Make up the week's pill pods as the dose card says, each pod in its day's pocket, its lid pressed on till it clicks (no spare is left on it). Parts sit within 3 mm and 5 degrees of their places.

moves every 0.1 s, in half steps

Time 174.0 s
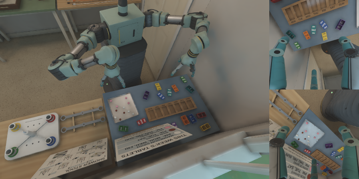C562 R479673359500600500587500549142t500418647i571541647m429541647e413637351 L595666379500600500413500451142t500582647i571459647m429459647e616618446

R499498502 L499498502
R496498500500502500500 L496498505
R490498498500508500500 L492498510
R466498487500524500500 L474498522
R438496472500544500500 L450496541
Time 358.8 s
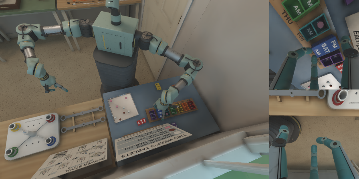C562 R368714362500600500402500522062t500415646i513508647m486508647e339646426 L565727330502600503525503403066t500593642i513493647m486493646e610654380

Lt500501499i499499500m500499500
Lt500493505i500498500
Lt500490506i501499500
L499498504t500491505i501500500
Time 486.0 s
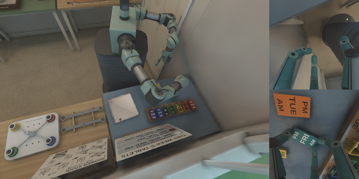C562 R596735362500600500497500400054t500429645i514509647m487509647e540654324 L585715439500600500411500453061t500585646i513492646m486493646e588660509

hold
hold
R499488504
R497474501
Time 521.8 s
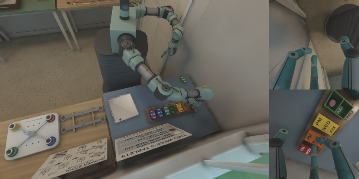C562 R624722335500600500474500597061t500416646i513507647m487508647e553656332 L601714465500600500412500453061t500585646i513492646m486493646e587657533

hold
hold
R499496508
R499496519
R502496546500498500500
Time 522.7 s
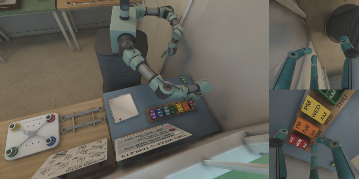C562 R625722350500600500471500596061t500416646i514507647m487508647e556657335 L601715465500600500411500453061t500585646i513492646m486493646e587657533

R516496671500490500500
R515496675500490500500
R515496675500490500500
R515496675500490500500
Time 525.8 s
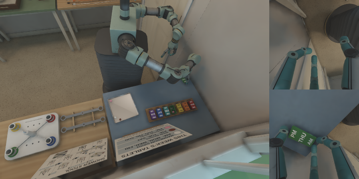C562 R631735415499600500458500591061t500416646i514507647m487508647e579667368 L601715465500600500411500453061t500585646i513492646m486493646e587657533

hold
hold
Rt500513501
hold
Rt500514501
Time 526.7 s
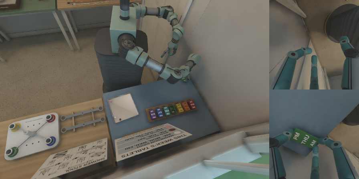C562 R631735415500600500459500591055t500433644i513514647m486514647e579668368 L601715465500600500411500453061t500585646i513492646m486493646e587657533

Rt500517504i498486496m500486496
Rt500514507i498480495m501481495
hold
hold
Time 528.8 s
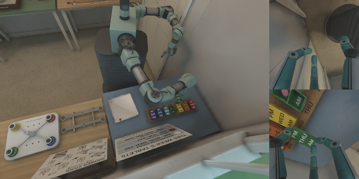C562 R604721360507600506471496596054t500426647i512507646m485506646e538658323 L601715465500600500411500453061t500585646i513492646m486493646e587657533

R428498363505510498500
R441502392503508497500
R457506422
R475506454
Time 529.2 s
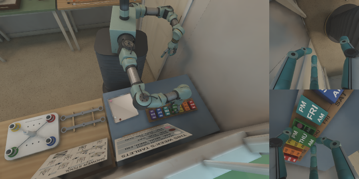C562 R594722339509599508476494597054t500426647i512507646m485506646e521655317 L601715464500600500411500453061t500585646i513492646m486493646e587657533

R487504478
hold
hold
R497498501
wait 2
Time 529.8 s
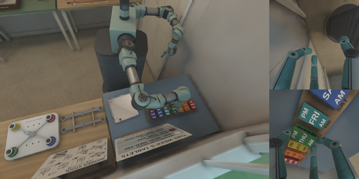C562 R593723337510599508476494597054t500426647i512507646m485506646e519655316 L601715465500600500411500453061t500585646i513492646m486493646e587657533

R495498502501498498500
R492500503501494498500
R492500503
R494502504500494500500
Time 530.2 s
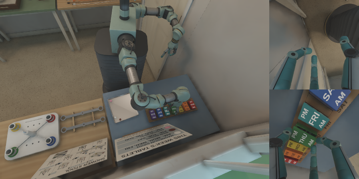C562 R593724338510599509473494596054t500426647i512507646m485506646e518655316 L601715465500600500411500453061t500585646i513492646m486493646e587657533

R495504502
R497506503500498500500
R497506503
R497504503
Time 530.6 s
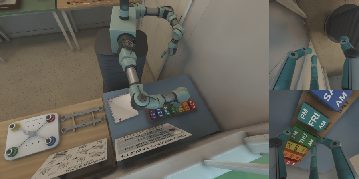C562 R592725338510599509472494596054t500426647i512507646m485506646e518655316 L601715465500600500411500453061t500585646i513492646m486493646e587657533

R496502500
R496502499
R497502497497500501500
R498502499497500503500
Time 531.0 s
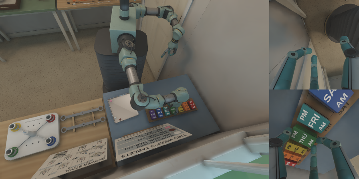C562 R592726337509599508472495596054t500426647i512507646m485506646e518656316 L601715465500600500411500453061t500585646i513492646m486493646e587657533

R499502502492500510500
R500502504489500513500
R502502505488500515500
R502502505489500513500
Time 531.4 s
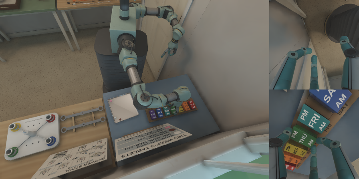C562 R592727337503600503472498596054t500426647i512507646m485506646e522656317 L601715465500600500411500453061t500585646i513492646m486493646e587657533

Rt500511499i502501501m502502501
Rt500512498i503502502m504503502
Rt500511497i504502502m505504502
Rt500515497i503498501m505499500
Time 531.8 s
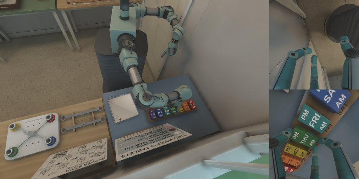C562 R593727337501600501473500596055t500430644i514512648m488512649e525657318 L601715464500600500411500453061t500585646i513492646m486493646e587657533

Rt500515500i502494499m504495498
R496498505t500514504i501489497m502490495
hold
Rt500489499i498492498m497492497
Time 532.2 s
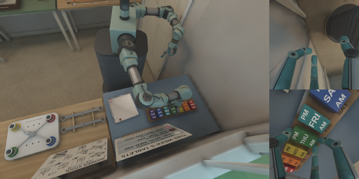C562 R593727337500600500473500596054t500430645i515510647m488511647e525657318 L601715465500600500411500453061t500585646i513492646m486493646e587657533

Rt500489499i496490497m495490497
Rt500487498i495489497m494489498
Rt500490498
Rt500491497i499498499m497498502
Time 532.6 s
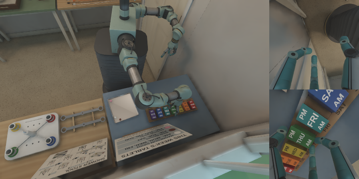C562 R592727338500600501472499596060t500414642i511502645m484502644e525657318 L601714465500600500411500453061t500585646i513492646m486493646e587657533

Rt500491497i501503501m500504504
Rt500493498i504508503m505509504
hold
Rt500495498i503503501m503502499
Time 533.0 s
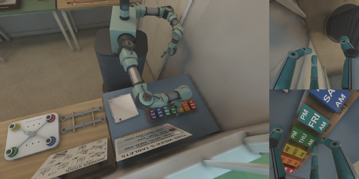C562 R592727337500600501473499596069t500405639i514509648m488510649e525657318 L601715464500600500411500454061t500585646i513492646m486493646e587657533

Rt500499500i501500500m500498498
Rt500505503i500499499
Rt500509505i499499499
Rt500509506
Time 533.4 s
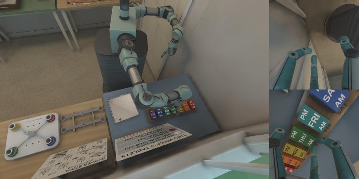C562 R592727338500600501473499596065t500410642i514508647m487508647e525657318 L601715465500600500411500453061t500585646i513492646m486493646e587657533

hold
Rt500503502i500499500
R498496506
R496496509
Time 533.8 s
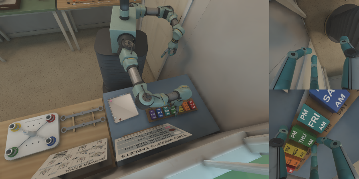C562 R592727338500600501473499596062t500414645i514508647m487508647e525657318 L601715465500600500411500453061t500585646i513492646m486493646e587657533

R496490509
R498482506
R497476501t500501500
R500474496
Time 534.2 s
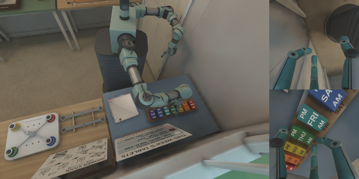C562 R592725338500600501473499596061t500415645i514508647m487508647e525657318 L601715465500600500411500453061t500585646i513492646m486493646e587657533

R504480478500502500500
R511486459500504500500
R516494446500506500500
R516500446498506499500
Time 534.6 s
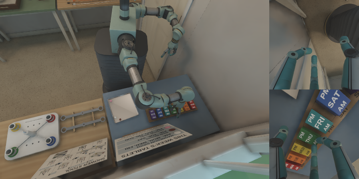C562 R594723332500600501475499597061t500415645i514508647m487508647e525656318 L601715465500600500411500453061t500585646i513492646m486493646e587657533

R513506460
R507510477
R501514492
R498516499
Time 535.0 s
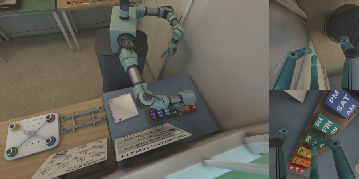C562 R596725328501600500476500597061t500415645i514508646m487508646e526656318 L601715465500600500411500453061t500585646i513492646m486493646e587657533

R497520501m499500500
R498524499i499500501
Ri499501501m498501501
R499520497499500502500i499502502m498501502
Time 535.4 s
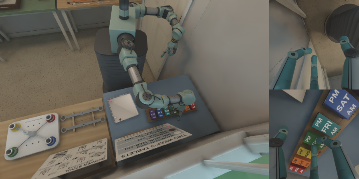C562 R596725328501600500476500597061t500415645i513507646m487507646e526657318 L601714465500600500411500454061t500585646i513492646m486493646e587657533

R498510499i499502503m498501503
R498498499i498502503m497502504
R498484499
R498474499
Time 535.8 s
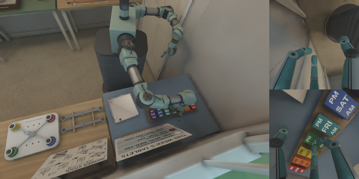C562 R596724328500600500476500597061t500415645i512509648m486509649e526657318 L601715464500600500411500454061t500585646i513492646m486493646e587657533

R499474502i502500498m500499498
hold
Ri502499498
Ri501500500
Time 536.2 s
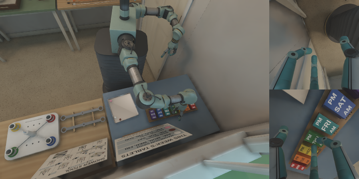C562 R596722328500600500476500597061t500415645i513508646m487507646e526656318 L601714465500600500412500453061t500585646i513492646m486493646e587657534

hold
Rm500500501
R494494504t500520504i532518501m467519501
R491490507t500523501i540523500m460523500
R476476519t500511500i542524499m457525499
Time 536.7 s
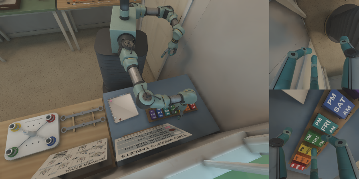C562 R595722328500600500476500597084t500431649i535520649m465520649e525655318 L601715464500600500411500453061t500585646i513492646m486493646e587657533

R457456535t500491498i533519498m467519498
R432432555t500482499i523513498m477514498
R410414573t500488500m487508499
R402406578
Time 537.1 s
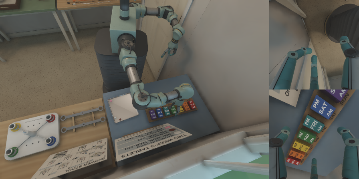C562 R587713335501600500476500597142t500419647i569540647m431540647e518652316 L601715464500600500411500453061t500585646i513492646m486493646e587657533

R405410575t500499500m498501500
R421426560
R446450541
R469470525
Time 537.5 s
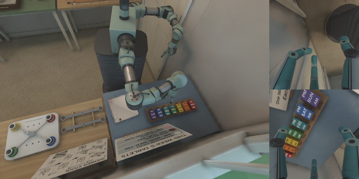C562 R574701345501600500476501597142t500418647i570541646m429541646e510649314 L601714465500600500411500453061t500585646i513492646m486493646e587657533

hold
R493492506
hold
hold
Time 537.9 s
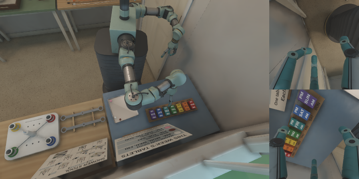C562 R572699346500600500476500597142t500418647i570541646m429541646e510649314 L601715464500600500411500453061t500585646i513492646m486493646e587657533

hold
hold
hold
hold
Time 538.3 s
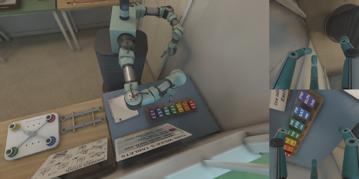C562 R572699346500600500476500597142t500418647i570541646m429541646e510649314 L601715465500600500411500453061t500585646i513492646m486493646e587657533

hold
